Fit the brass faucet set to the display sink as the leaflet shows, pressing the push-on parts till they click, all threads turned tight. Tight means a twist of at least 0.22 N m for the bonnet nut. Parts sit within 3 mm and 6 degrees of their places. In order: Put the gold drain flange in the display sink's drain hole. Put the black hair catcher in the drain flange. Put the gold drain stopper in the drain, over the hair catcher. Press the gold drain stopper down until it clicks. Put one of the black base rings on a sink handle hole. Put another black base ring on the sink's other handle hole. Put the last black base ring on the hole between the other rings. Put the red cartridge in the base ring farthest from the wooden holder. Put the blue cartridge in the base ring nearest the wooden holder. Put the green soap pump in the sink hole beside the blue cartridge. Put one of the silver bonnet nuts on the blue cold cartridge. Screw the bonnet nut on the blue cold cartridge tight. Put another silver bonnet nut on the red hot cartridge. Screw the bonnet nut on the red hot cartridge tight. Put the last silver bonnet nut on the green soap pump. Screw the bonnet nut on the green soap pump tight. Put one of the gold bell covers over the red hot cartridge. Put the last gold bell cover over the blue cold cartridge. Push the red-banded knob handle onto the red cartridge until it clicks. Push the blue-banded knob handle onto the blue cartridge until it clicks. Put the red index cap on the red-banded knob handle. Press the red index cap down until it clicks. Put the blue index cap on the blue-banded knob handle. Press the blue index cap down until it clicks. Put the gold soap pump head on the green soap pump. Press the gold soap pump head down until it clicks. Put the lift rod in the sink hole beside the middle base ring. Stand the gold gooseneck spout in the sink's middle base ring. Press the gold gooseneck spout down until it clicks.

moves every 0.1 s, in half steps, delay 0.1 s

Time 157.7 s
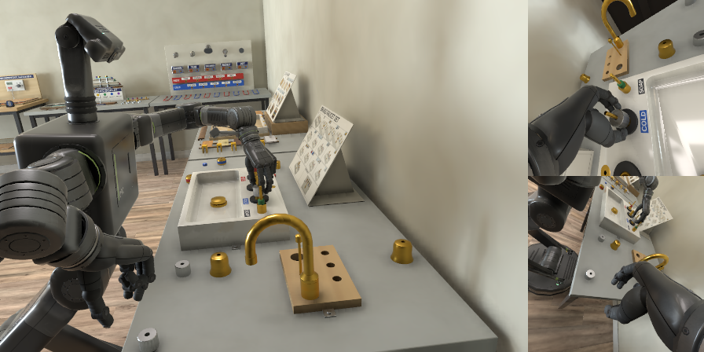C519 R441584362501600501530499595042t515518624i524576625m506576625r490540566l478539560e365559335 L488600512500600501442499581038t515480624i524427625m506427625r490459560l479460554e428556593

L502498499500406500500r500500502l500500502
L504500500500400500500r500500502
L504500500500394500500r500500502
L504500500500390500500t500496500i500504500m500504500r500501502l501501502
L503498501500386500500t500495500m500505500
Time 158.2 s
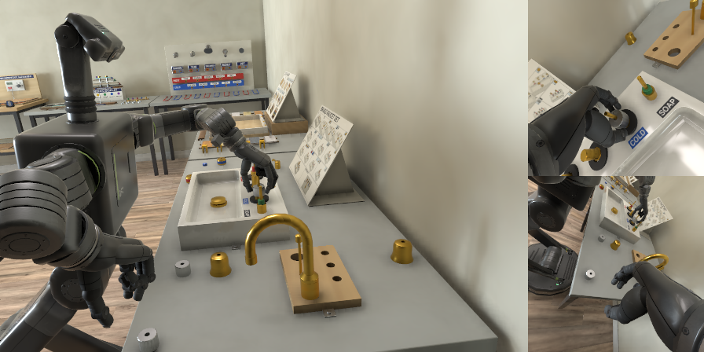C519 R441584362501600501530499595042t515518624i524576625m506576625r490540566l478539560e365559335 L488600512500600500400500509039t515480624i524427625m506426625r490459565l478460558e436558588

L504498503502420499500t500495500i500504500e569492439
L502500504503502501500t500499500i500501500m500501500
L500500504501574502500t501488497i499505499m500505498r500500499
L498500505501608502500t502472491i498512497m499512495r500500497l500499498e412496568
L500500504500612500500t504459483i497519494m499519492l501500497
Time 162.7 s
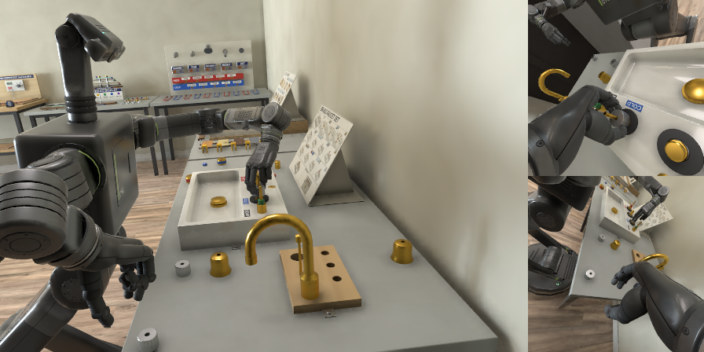C519 R441584362501600501530499595042t515518624i524576625m506576625r490540566l478539560e365559335 L489600512500600500558500581029t516476625i524432625m506431625r490459557l478459551e448560578

L501500502501516502500t499501500r500501500
L501500502502438499500t499502500i500498500m500498500e465496540
L498500505502396499500t500502500i500498500m500497500
L498498505500390500500t500504500i500496500m500496500
L499498503500388500500i500497500r500500502l501500502e424492562
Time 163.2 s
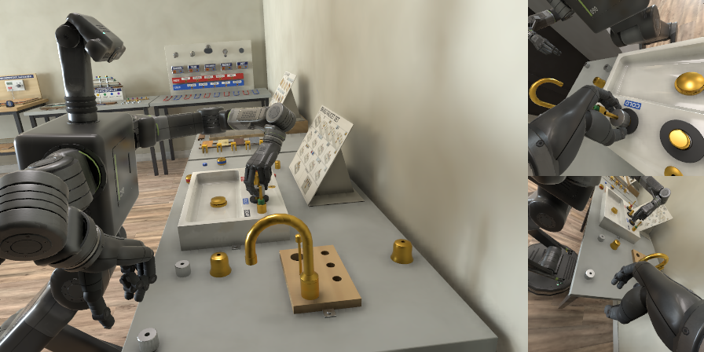C519 R441584362500600501530499595042t515518624i524576625m506576625r490540566l478539560e365559335 L489600512500600501554499584034t515478625i524429625m506429625r490459557l478460551e447559579

L500500500500388500500t500502500r500500504l501502503
L500500500499394498500l501501505
L500498500499398498500t500499499r500500506l500501503
L501498502499404498500l500500502e461478521
L501500502499410498500t500499500i499500500r500500504l500500502
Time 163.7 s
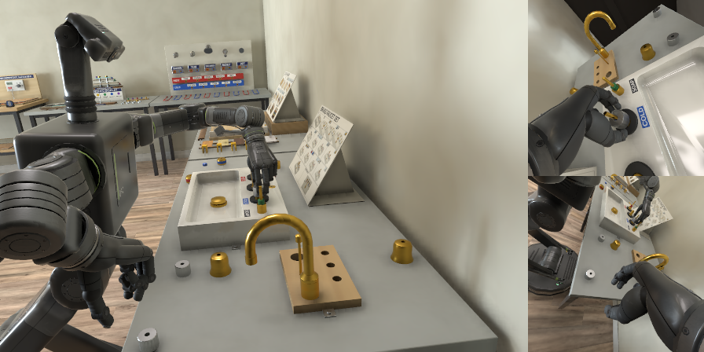C519 R441584362501600501530499595042t515518624i524576625m506576625r490540566l478539560e365559335 L489600512500600501461499592040t515481625i524426625m506426625r490460562l479461556e430557592

L500500500498410501500e495502503
L502500499498408501500e518520490
L503500501500402500500l500500502
L504498503502396499500
L503498501502390499500t500497500i500502500m500502500
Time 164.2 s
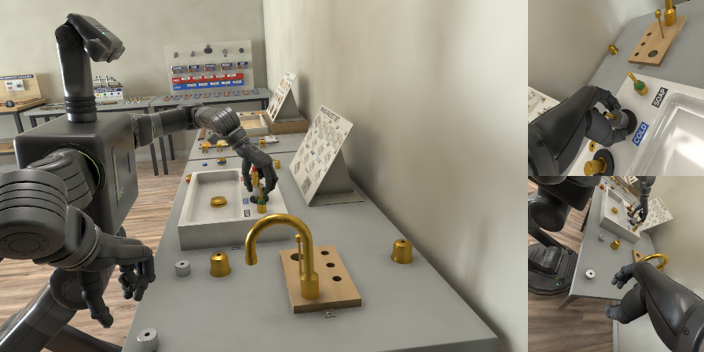C519 R441584362501600501530499595042t515518624i524576625m506576625r490540566l478539560e365559335 L488600512499600500406499534039t515480625i523426625m506426625r490460565l478461558e431557591

L504498500500388500500t500494500i500505500m500504500
L503500501500396500500m500504500e586484428
L503500501502468499500t500496500i500505500m500505500e530472475
L502500504503550501500t501490498i500503499m500503499
L499500507501598502500t503475492i499510497m500510496r500500498l501499498
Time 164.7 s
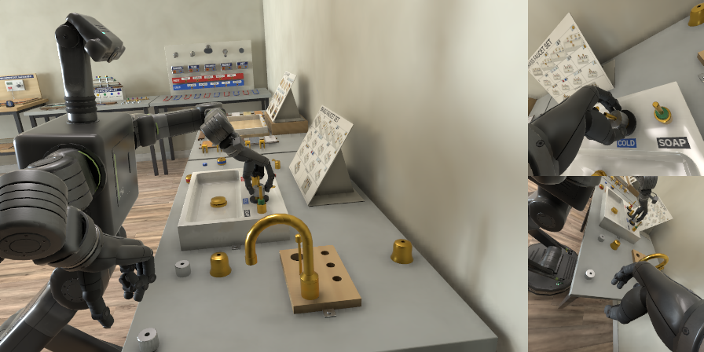C519 R441584362501600501530499595042t515518624i524576625m506576625r490540566l478539560e365559335 L489600511501600500409500459032t515477625i523431625m506430625r490460566l478461559e448555579

L499500507501610502500t503461484i498516495m500516493r500500497
L502500504500606500500t502461482i498517494m500518492l501499497
L504498503498600501500t501461482i498520493m499520492r500500497
L504498503498596501500r500500497l500500498
L505498502497592499500t499464484i498518494m499519493l500500498
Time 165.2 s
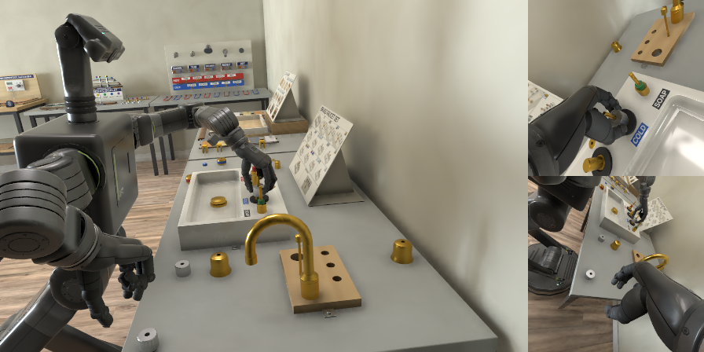C519 R441584362501600501530499595042t515518624i524576625m506576625r490540566l478539560e365559335 L488600512499600501411499545026t518473624i524433625m506431625r491460562l479460556e430556592

L506498503497590499500t498470488i498514496m500515495r499500497l500500498
L506498503498592501500t496477493i498509498m501511497l500499498
L505500502498596501500t495485496i499506499m501507498r500499497l500499498
L507500501498602501500t494490497i499504499m501505498l500499498e558514464
L507500501498608501500t494492498i499502500m500504499r500499498l500499498
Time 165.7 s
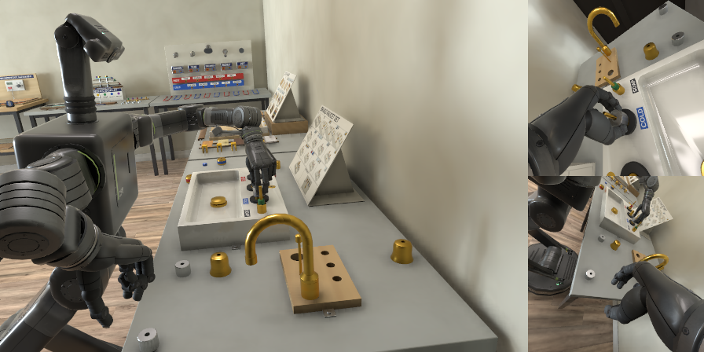C519 R441584362501600501530499595042t515518624i524576625m506576625r490540566l478539560e365559335 L488600512500600501473499596027t517474624i524433625m506431625r490459559l478459553e432558591

L504500500498614501500t495493498r500499499
L504498500498614501500t496489497i499504499m500506498e580502434
L504498498499614503500t499495499i500503499m500503499
L504498498499612503500t501500500i501500500m501500500r500501501l500500501
L504498498498554501500t501501500i500499500m500499500
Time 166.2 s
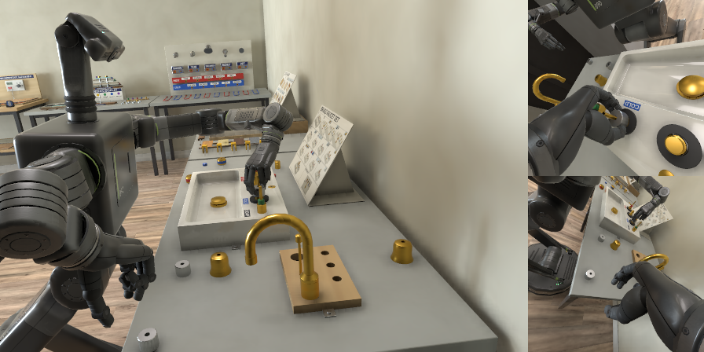C519 R441584363501600501530499595042t515518624i524576625m506576625r490540566l478539560e365559335 L488600512500600501565499576029t515475624i524432625m507430625r490458557l478458551e450560577

L502498499500476500500t501501500i500498500m500498500e491498512
L499498503500424500500t500502500i500498500m500497500
L499498503498410501500t500503500i500497500m500496500e443496558
L499498503498408501500m500498500
L500498500500408500500t500503500r500500501l500501501
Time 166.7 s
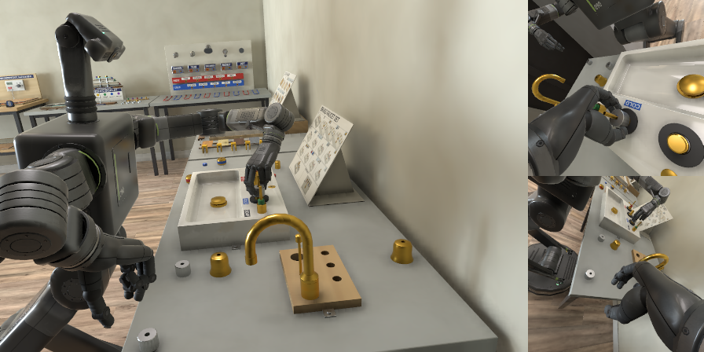C519 R441584362501600501530499595042t515518624i524576625m506576625r490540566l478539560e365559335 L489600512500600501551500586036t516478625i525428625m507427625r490459558l478458552e447560579

L500498500500406500500t499501500r500500503l501502503
L501500502499408498500t499498500i499501500m499501500r500501508l501502507e437484543
L501500502499408498500t499494500i499505500m499505500
L500498500498408501500
L500498500497434499500t500495500i500505500m500505500
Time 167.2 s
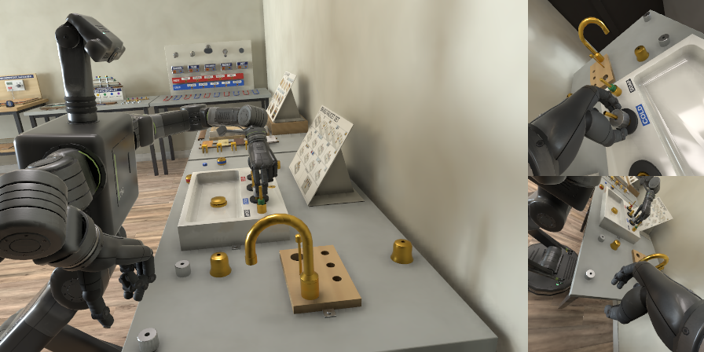C519 R441584362501600501530499595042t515518624i524576625m506576625r490540566l478539560e365559335 L489600512500600501470499596035t515478625i524428625m506427625r491460564l479461558e431557591

L500498500497470499500t501490498i500504499m500503499
Lt503474492i499511497m500510496r500499498l500500498
Lt505465487i498516495m499515494r500500497
Lt504469489i498514496m500513495l501500497
L504498498500510500500t505465486i497517495m500515494r500500497
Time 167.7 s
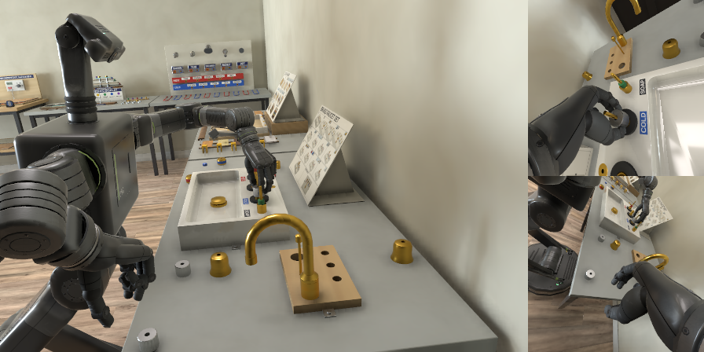C519 R441584363501600501530499595042t515518624i524576625m506576625r490540566l478539560e365559335 L489600512500600500444500583028t514475624i524432625m506431625r490460564l479461558e428556593

L504500498501544502500r500500497l501499498
L502500499501576502500t504468488i498515496m499513495l500500498
L502500499500592500500t503473490i499513496m499511496r499500497l500500498
L502500499498596501500t502479493i499510497m500508497l500500498e556510465
L501500497498596501500t501484496i499507498m500505498r500499497l500499498
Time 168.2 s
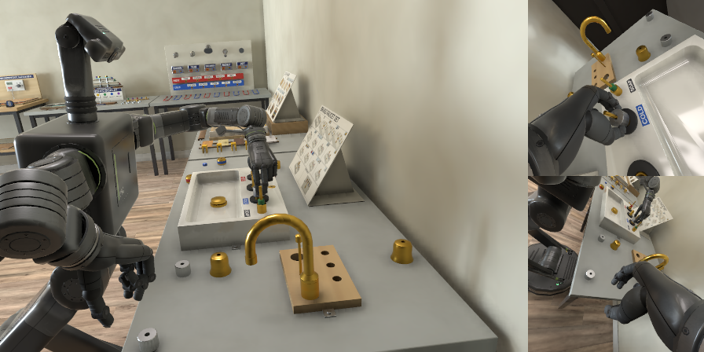C519 R441584363501600501530499595042t515518624i524576625m506576625r490540566l478539560e365559335 L489600512500600501485499599028t515474624i524431625m506432624r490460560l479460555e433559590

L501500497501596502500t500487497i499506499m500504499l500499498
L500500500501594502500t500485496i499508498r500499498l500499498
L500498500500594500500t500489498i499505499m500503499l500500499e563498440
L500500500500596500500t500497500i500501500m500501500r500500501l500500501
L500498500501572502500t500501500i500499500m500499500
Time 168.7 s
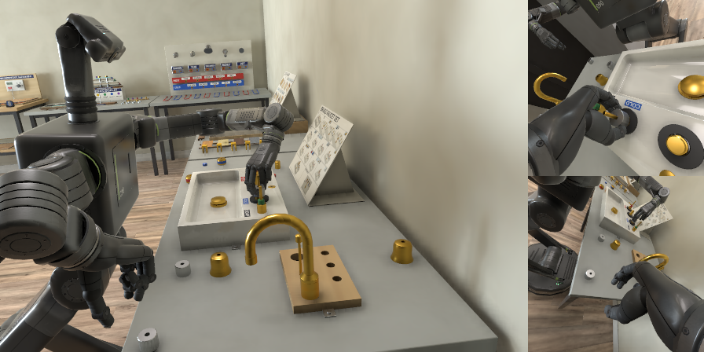C519 R441584362501600501530499595042t515518624i524576625m506576625r490540566l478539560e365559335 L489600512500600500563500578029t515475624i523431625m506432625r490459557l478459552e449560577

L501500502501498502500t500501500i500499500
L499500503500426500500t500502500i500498500m500497500e456498549
L497500506500394500500t500502500i500498500m500497500
L497498504500388500500t500504500i500497500m500497500
L500498500500386500500r500501502l500500501e423490563
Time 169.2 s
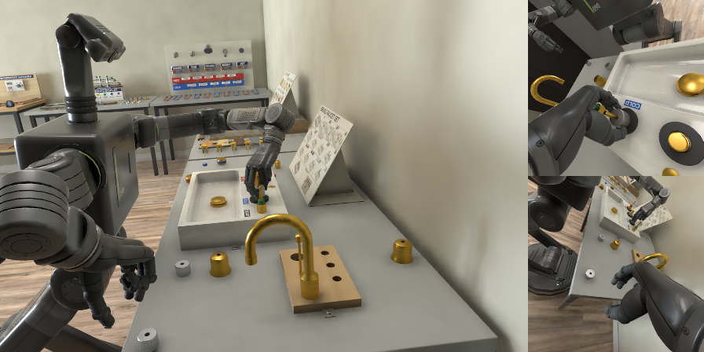C519 R441584362500600501530499595042t515518624i524576625m506576625r490540566l478539560e365559335 L489600512500600501552499586034t515478625i524428625m506429625r490459558l478459553e447560579

L500498500499390498500i500499500r500502503l501501504
L501498502497394499500m500499501r500502503
L501498502497400499500t500499500r500500502l500500503
L500498500499406498500t500499500r500500502l500500502
L500498500499408498500r500500502
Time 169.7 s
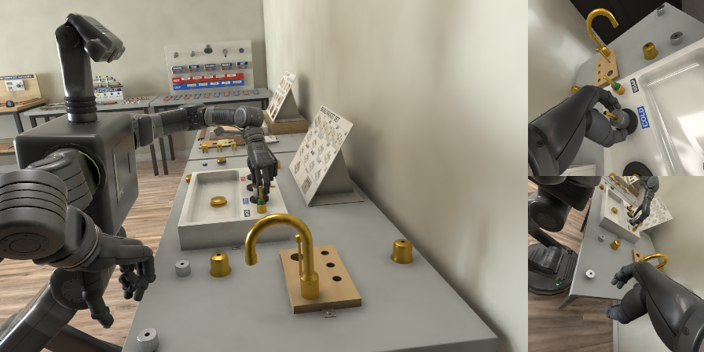C519 R441584362501600501530499595042t515518624i524576625m506576625r490540566l478539560e365559335 L489600512500600501459499591040t515481625i524426625m506427626r491461562l479460557e430557592

L502500499500408500500r500500502e502504499
L503500501500406500500l500500501
L503500501500402500500r500499501
L503500501500396500500r500499501l500501501
L503500501500390500500t500496500i500504500m501504500r499499502
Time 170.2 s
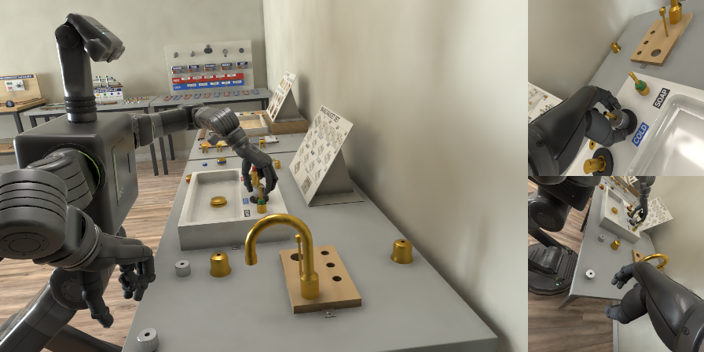C519 R441584362501600501530499595042t515518624i524576625m506576625r490540566l478539560e365559335 L488600512500600501405499531039t515480625i524426625m506427626r491461564l479460559e432557591

L503500501500386500500t500494500i500505500m501506500
L503498501502406499500i500505500e581488431
L503500501503486501500t500495499m500503499
L502500504501564502500t502480494i499509498m499510496r500500498l501500498
L499502507501604502500t504465486i498515495m499517492r500500497
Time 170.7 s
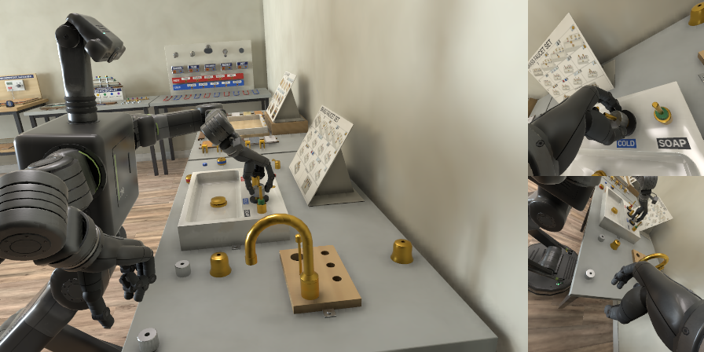C519 R442584362500600501530499595042t515518624i524576625m506576625r490540566l478539560e365559335 L489600511500600500408500460031t515477625i524431625m507430626r490460566l478461559e448556579

L499500507500610500500t503462484i498516494m499518492l501499497
L501498506500604500500t500463485i498518494m499519492r500500497
L503498505497598499500r500500497l501500498
L505498504497594499500t497467486i498517495m500518493l500500498
L506498506497592499500t496473490i498512497m500515495r500500497l500500498
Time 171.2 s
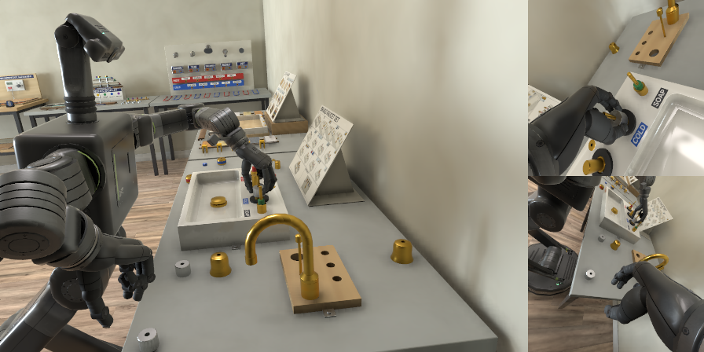C519 R441584362501600501530499595042t515518624i524576625m506576625r490540566l478539560e365559335 L488600511499600501412499548025t520473624i524434625m505432625r490460562l479460556e429557592

L507498505498590501500t494480494i498508498m501511497l500500498e509500495
L506500503498594501500t493487496i498505498m501508497r500499497l500499498e526504486
L508500502497598499500t492492498i499503499m501506498r500499497l500499498
L508500502497604499500t493494498i499501499m500505498l500499498
L508498502498608501500t494492498i499501500m500505499r500499499l500499499
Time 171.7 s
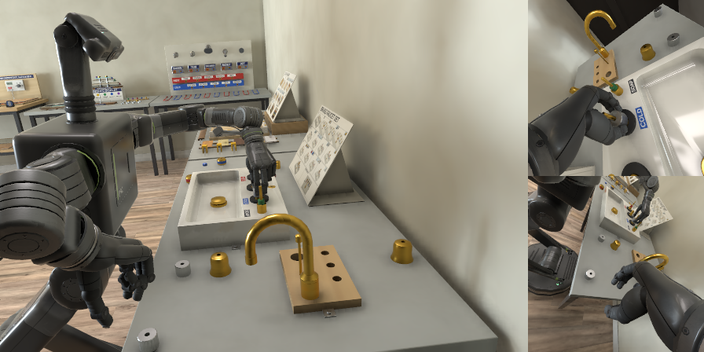C519 R441584362501600501530499595042t515518624i524576625m506576625r490540566l478539560e365559335 L488600512500600501477499597027t518474624i524434625m506431625r490459558l478460553e432559590

L507498501498614501500t495486496i499505499m500508498r500498500e579508441
L506500499498614501500t497484496i499507499r500499500e578494435
L506498499498612501500t499494499i500503499m500503499
L505498497498604501500t500501500i500499500m500499500r500501500e565490431
L505498497498536501500t500502500i500499500m500499500l500501500
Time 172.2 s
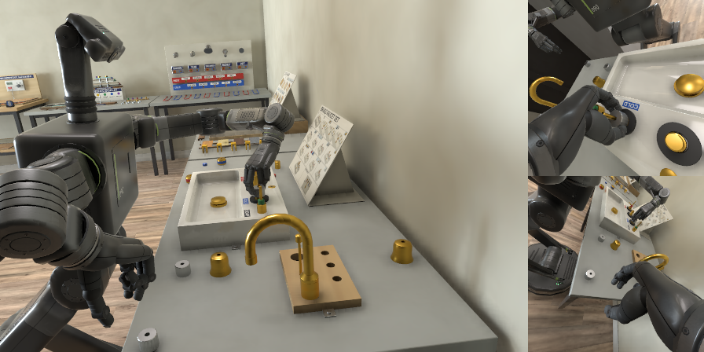C519 R441583363501600501530499595042t515518624i524576625m506576625r490540566l478539560e365559335 L488600512500600501568499573028t516475624i524432625m507431626r490458557l478459552e450560576

L504498498500454500500t499502500i500498500m500498500
L499500503500406500500t499502500i500498500m500497500e442500561
L498498505499394498500t500503500i500497500m500497500
L499498503499392498500
L500498500497394499500t499497500i499502500m500503500r500501509l501501508
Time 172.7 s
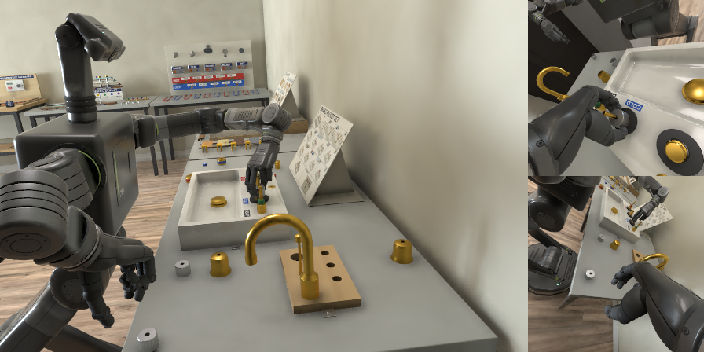C519 R441584362501600501530499595042t515518624i524576625m506576625r490540566l478539560e365559335 L489600512500600501541499591036t516479625i525428625m507427626r490459557l478459552e445559581

L500498500497398499500t499495499i499502499m500503499e434484545
L500500500498402501500t499499500i499501500m500501500
L500498500497430499500t499500500i500504500m500504500
L500498500497468499500t501484497i499507499m499507498r500500499l500500499
Lt503469490i498514497m499515495r500500497l500500497
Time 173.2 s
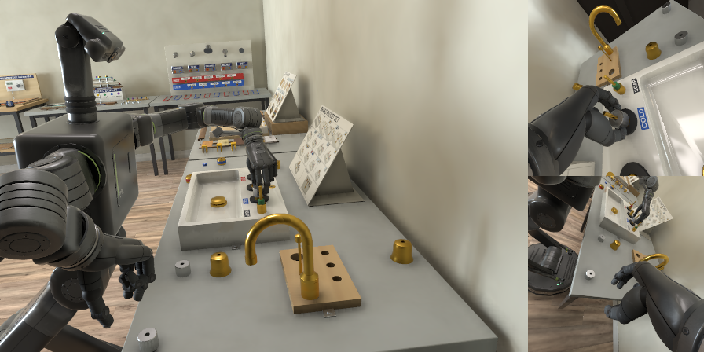C519 R441584362501600501530499595042t515518624i524576625m506576625r490540566l478539560e365559335 L489600512500600500459500591033t515478624i524429625m507429625r490460566l479461560e429556592

L503500501t505459483i498518494m499519492l501500497
Li498518494r500500497
L502498499500512500500t505460483i498520494m499519492r500500497l501499498
L502498499501544502500t504463484i497518494m499518492l500500498
L503500501501576502500t503468487i498515495m500515494r500500497l500500498
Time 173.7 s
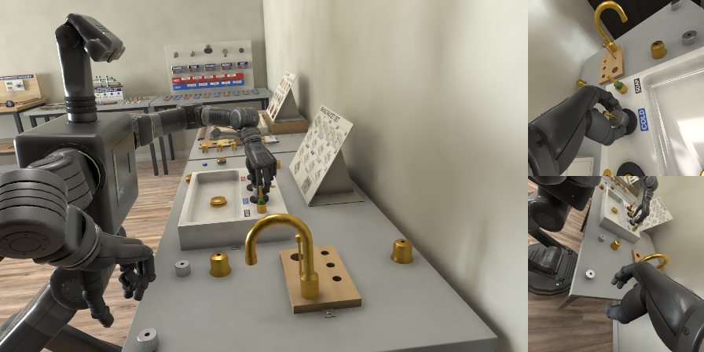C519 R441584363501600501530499595042t515518624i524576625m506576625r490540566l478539560e365559335 L488600512500600500458500591026t515474624i524432625m506432625r490460562l479460556e429556592

L504500500500592500500t502476492i498511497m501511496r500500497l500500498e556510465
L502500499500596500500t500483495i499508498m501508497l500499498
L502500499500594500500t499488497i499505499m501505499r500499497l500499498
L502500499499596503500t498491498i499504499m501504499l500499498e566502446
L502500499501594502500t498491498m501503499
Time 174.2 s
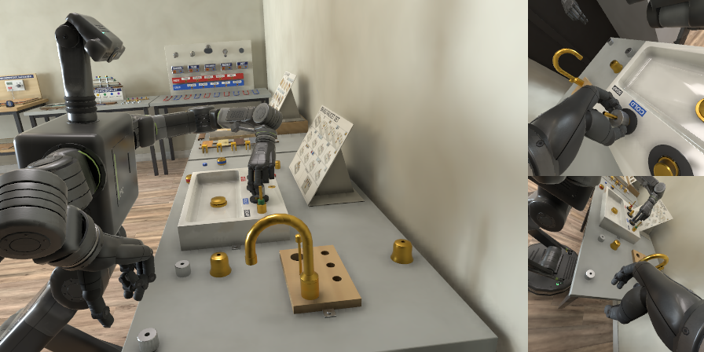C519 R441584362501600501530499595042t515518624i524576625m506576625r490540566l478539560e365559335 L489600512501600500532499595028t516475624i524432625m506432625r490460558l479459553e442559583

L501500502500594500500t499493499i499503499m500503499
L501500502500596500500t500498500i500501500m500501500r500500501l500500501e555492438
L501500502501572502500t500501500i500499500m499500500e540474453
L501500502501500502500i500499500m500499500
L499500503500434500500t500502500i500498500m500498500
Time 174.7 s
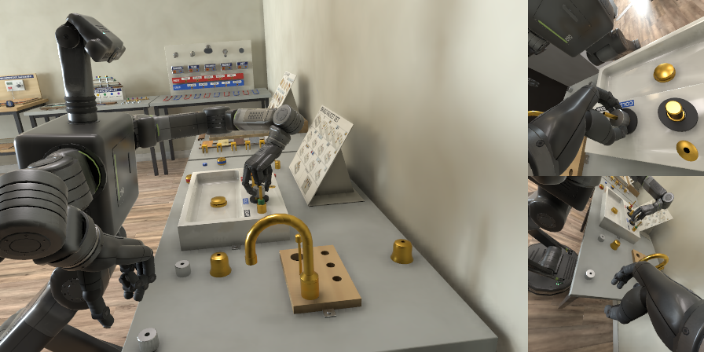C519 R441584362501600501530499595042t515518624i524576625m506576625r490540566l478539560e365559335 L489600512500600500590500545030t517477625i524431625m506432625r491459558l478459552e456557569

L498498505500402500500t500502500i500498500m500497500
L499498503500398500500t500504500i500496500m500496500
L501498502500394500500i500498500
L500500500500396500500r500500502l500500501e427490558
L500500500499396498500t499500500m500499500r500502503l500500503
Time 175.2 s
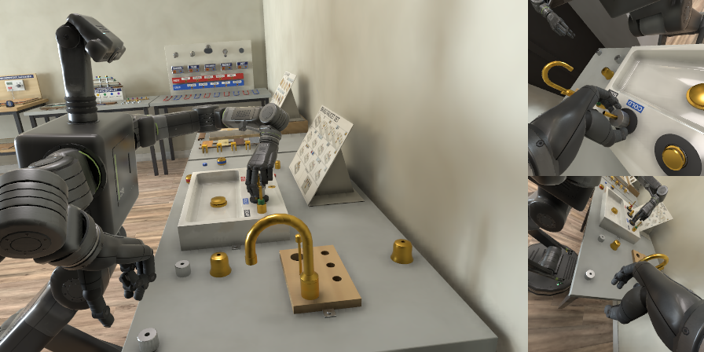C519 R441584363501600501530499595042t515518624i524576625m506576625r490540566l478539560e365559335 L489600512500600501534499594038t516480624i524426625m506427625r491459558l478459553e443558583

L501498502499398498500r500501506l501502505
L499498503499404498500i499500500
L500498500500408500500l500500502
L500500500498410501500r500500502l500500502
L502500499497412499500
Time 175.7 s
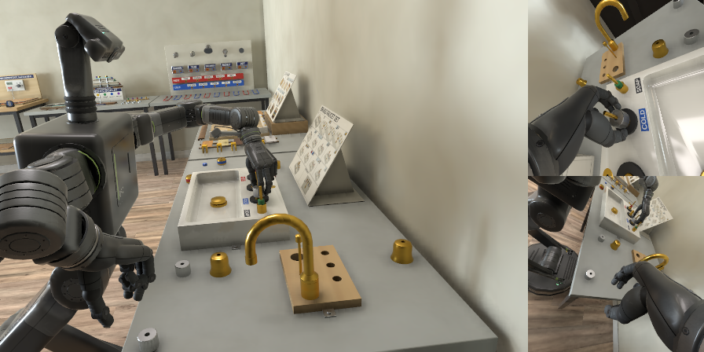C519 R441584362501600501530499595042t515518624i524576625m506576625r490540566l478539560e365559335 L489600512500600501448499585039t515481624i524426625m506427625r491460564l479461558e429554593

L501500502500412500500r500499502e512512493
L503498501500406500500
L503500501500400500500
L503500501500398500500
L503500501500396500500t500495500i500505500m500505500
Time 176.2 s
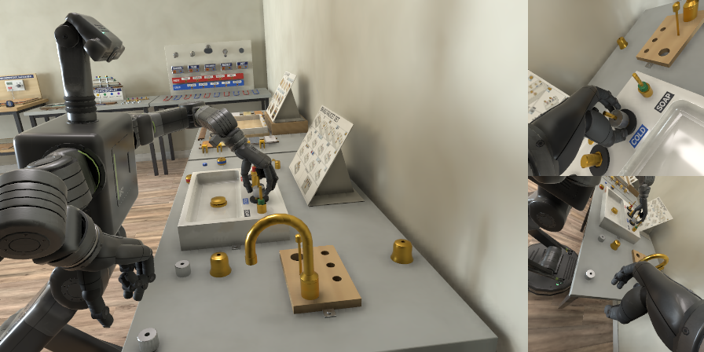C519 R441584362501600501530499595042t515518624i524576625m506576625r490540566l478539560e365559335 L488600512500600500402500520039t515481624i523426625m506426625r491460566l479461559e433555590

L504498503502396499500e589496429
L504498503503432501500t500495500i500505500m500505500e560474447
L503500501503510501500t500495499m500502499
L500500504501574502500t502479494i499509498m500510496r499500498l500500499
L499502507501598502500t504464486i498515495m500516493r499500497l500500497
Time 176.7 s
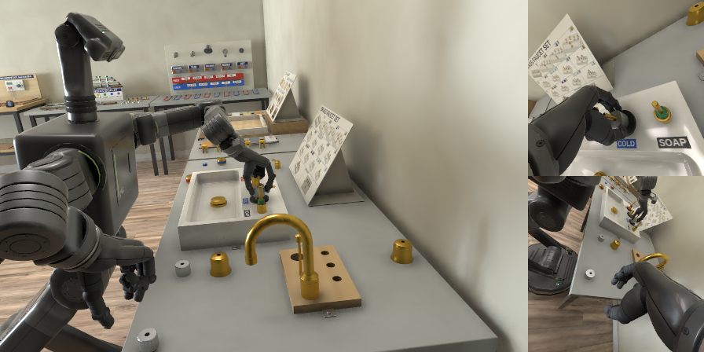C519 R442584362500600501530499595042t515518624i524576625m506576625r490540566l478539560e365559335 L489600511500600500407500464031t515477625i523432625m506431626r491460566l479461559e447553580

L501500506500602500500t502461483i498518494m500519492l501500497
L503500505500600500500t500461483i498520493m499520492r500500497
L503498505500596500500t499462483i498519493r500500497l501499498
L505498504498592501500t499464485i497517494m499519493l500500498
L506500506497588499500t497471489i497513496m501515495r500500497l500500498
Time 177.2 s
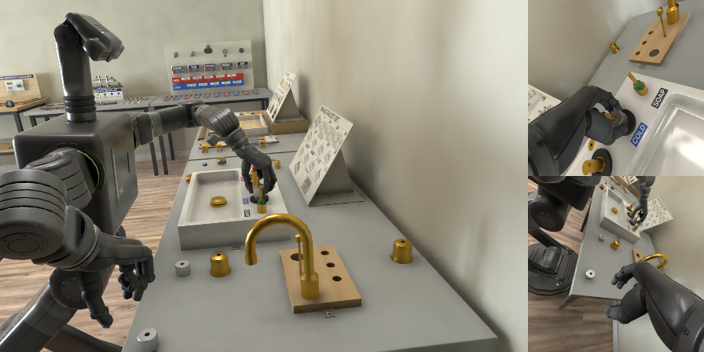C519 R441584362501600501530499595042t515518624i524576625m506576625r490540566l478539560e365559335 L488600511500600501412499548025t519473624i525434625m505432625r490460562l479460556e429554592

L507500505497588499500t496478493i498509498m501511497l500500498
L507500505498592501500t494486496i499505499m501508498r500499497l500499498
L508500502498594501500t493491497i499503499m501505498r500499497l500499498e540508478
L508500502498598501500t493493498i499502499m501504498l500499498
L508500502500604500500t494494499i499501500m501503499r500499498
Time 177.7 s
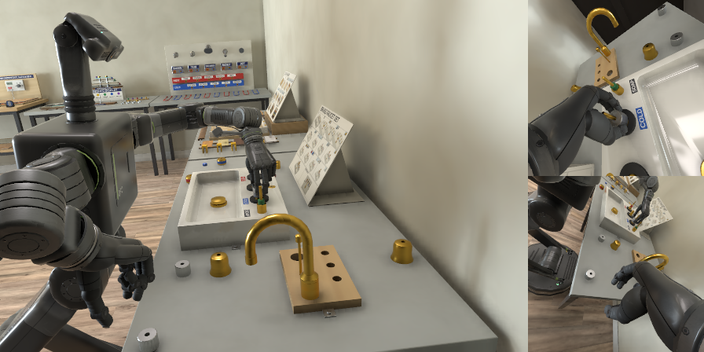C519 R441584362501600501530499595042t515518624i524576625m506576625r490540566l478539560e365559335 L488600512500600501473499596027t518475624i524434625m506431625r490459558l478459553e432556591

L507498501497606499500t495488497i499504499m500507498r500498500
L507498501498604501500t497475492i498511497m500513496r500499501l501500501e571504443
L506500499498606501500t500462484i497518494m499519492
L505498497498608501500t499481495i499509498m500510497r499500500l500500501
L505498497498606501500t500502500i500499500m500500501r500500499l499500499e564492429
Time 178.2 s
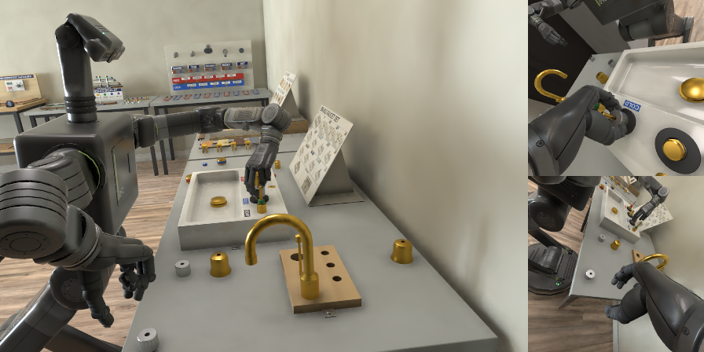C519 R441584363501600501530499595042t515518624i524576625m506576625r490540566l478539560e365559335 L488601513500600501560499580027t516474624i524433625m506431625r490458558l479459552e448559578

L504498495498560501500t500503500i500498500m500499500e536474458
L503498496500480500500t499503500i500498500m500498500l500500499
L502498499500420500500t499502500i499498500m500498499
L498500505498396501500t500503500i500498500m500497500
L498500505498392501500t500503500i500497500
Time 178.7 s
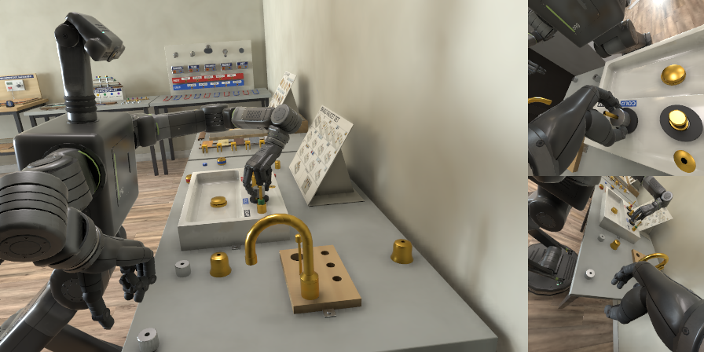C519 R442584362500600501530499595042t515518624i524576625m506576625r490540566l478539560e365559335 L489601511500600501574499567034t516478624i524429625m506429625r490458557l478459551e452556574

L501498502499394498500l500500501e427492563
L502498499499394498500t499495500i499505500m500505500r500502509l501502508
L500498500499394498500t499495500i499505500m500505500
L498498501497418499500t499495500i499505500m500505500
L500496500496458500500t500494499i500503499m500502499
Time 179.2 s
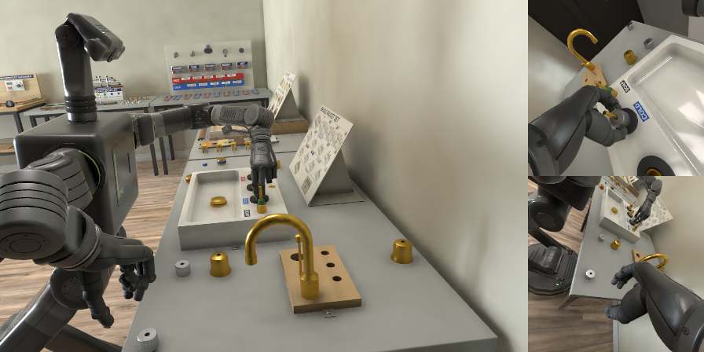C519 R441584362501600501530499595042t515518624i524576625m506576625r490540566l478539560e365559335 L489601512500600501487499599032t515477624i524430626m506431625r490460563l478461557e434555590

L502498499498486501500t502478494i499510497m499510496r500499498l500500499
Lt504464486i498517494m499516493r500500497l501500497
Lt505460483i497519494m499518493
L501498502500508500500t505460483i497520494r500500497l501499497
L501500502500544500500m500518493r500500497e523500488
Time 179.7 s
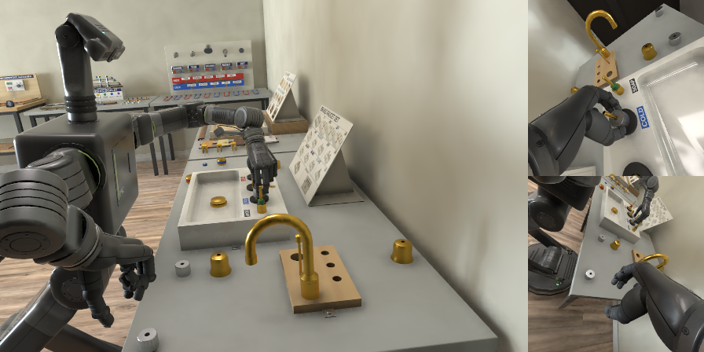C519 R441584363501600501530499595042t515518624i524576625m506576625r490540566l478539560e365559335 L489601512500600500468500595027t515475624i524433625m506433624r490460563l479461557e431555592

L502500499501582502500l500500498
L502500499501604502500i497521493r500500497l500500498
L502500499500606500500
L500500500500608500500r500499497l500499498e573504437
L500500500500608500500t503469488i498516495m500514494
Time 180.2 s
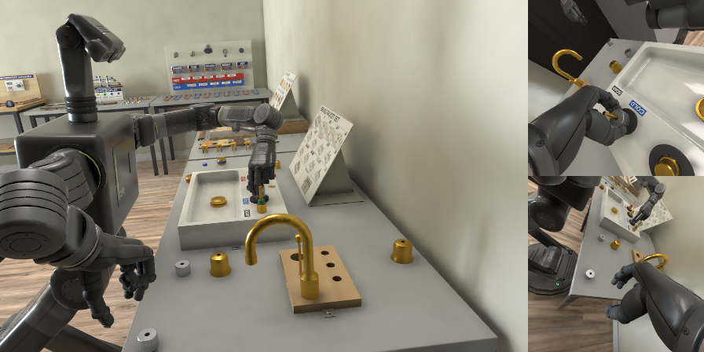C519 R441584362501600501530499595042t515518624i524576625m506576625r490540566l478539560e365559335 L489600512500600500534500594027t516475624i523432625m506433625r491460559l479460553e443557583

L501500502501608502500t501489498i500505499m500505499r500500501l501500500e566494430
L501500502501594502500t500501500i500499500m500499500l500501501
L501500502503522501500t499501500i500499500
L501500502502444499500t499501500i499499500m500498500e471500534
L498500505499402498500t499501500i500499500m500497500
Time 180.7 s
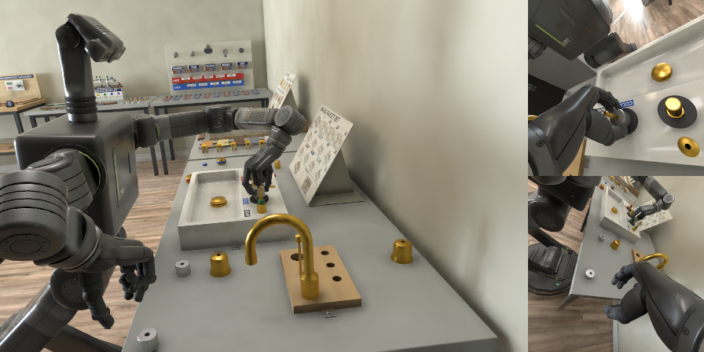C519 R442584362500600501530499595042t515518624i524576625m506576625r490540566l478539560e365559335 L489600511500600500588500547031t517477624i524430626m506432625r491460559l479460553e456557570

L498500505500392500500t500506500i500495500m500494500r500500501l500500501
L499500503500390500500t499506500i500494500m500493500r500500502l501501502e425494568
L502498499499392498500t499503500i500497500l501501503
L500498500499390498500t499500500m500499500r500500502l501501503
L500498500499392498500t500498500i500502500m500502500r500500502l500500502
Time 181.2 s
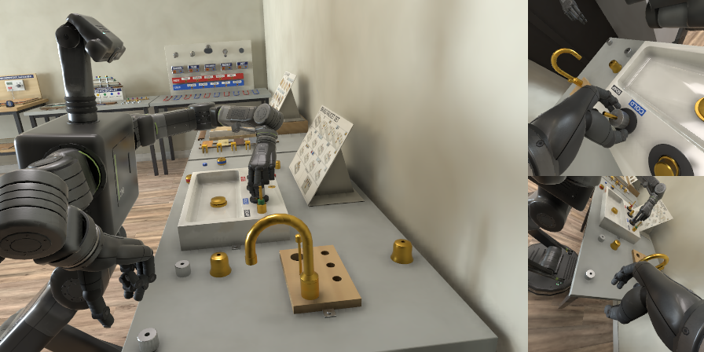C519 R441584362500600501530499595042t515518624i524576625m506576625r490540566l478539560e365559335 L489601512500600501516499599043t515482625i524425626m506424625r491460561l479461555e439556586

L501498502497400499500l500500502e445478532
L501498502497410499500t500499500r499500502
L500498500499412498500r499500502l500500502
L502498499500414500500
L503500501500414500500r500500502
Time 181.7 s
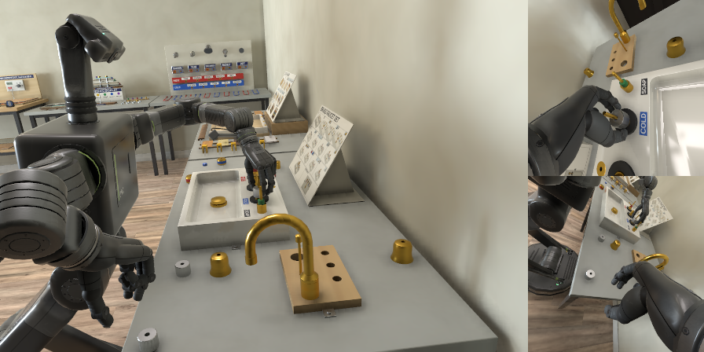C519 R441584362501600501530499595042t515518624i524576625m506576625r490540566l478539560e365559335 L489601512500600501434500575039t515481625i524426626m506426625r490460564l479462558e427552593

L503500501500408500500
L503500501500404500500
L503498501499398498500
L503498501500396500500t500498500i500503500m500501500
L503500501500392500500t500495500i500506500m500505500
